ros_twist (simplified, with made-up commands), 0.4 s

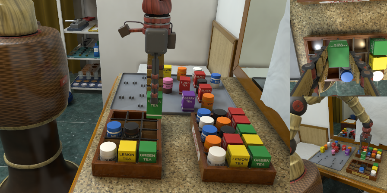R 597 -267 166, 0 1 -100, 10 -100 -1, 41. Base. Camera 658 -889 459, -12 89 -44, 99 15 2

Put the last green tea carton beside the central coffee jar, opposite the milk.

twist: {linear: {x: -0.022, y: -0.051, z: -0.022}, angular: {x: 0.00, y: -0.01, z: 0.00}}
gripper: {position: 0.040}
cmd_vel: {linear: {x: 0.000, y: 0.000}, angular: {z: 0.000}}
